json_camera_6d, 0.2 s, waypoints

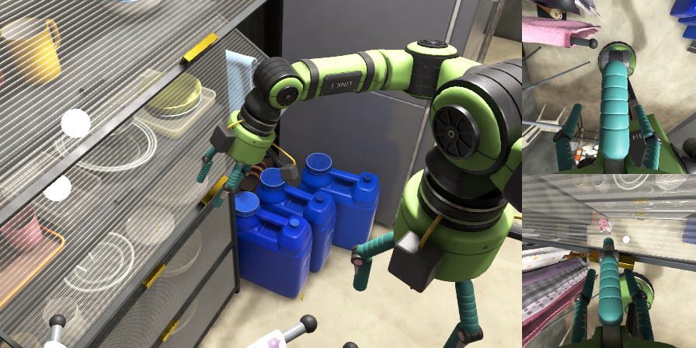R -77 25 907, -45 73 51, -11 -61 78, 58. L 155 123 497, 0 71 71, -27 -68 68, 102. Camera 1741, 0 -71 -71
{"right": {"position": [-0.077, 0.025, 0.907], "rotation": [-0.885, -0.299, -0.357, -0.109, -0.613, 0.783], "gripper": 0.058}, "left": {"position": [0.155, 0.123, 0.497], "rotation": [-0.962, 0.195, -0.189, -0.272, -0.681, 0.680], "gripper": 0.102}}

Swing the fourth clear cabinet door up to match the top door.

{"right": {"position": [-0.077, 0.027, 0.910], "rotation": [-0.888, -0.294, -0.353, -0.109, -0.612, 0.783], "gripper": 0.069}, "left": {"position": [0.154, 0.123, 0.498], "rotation": [-0.962, 0.195, -0.189, -0.272, -0.681, 0.680], "gripper": 0.102}}
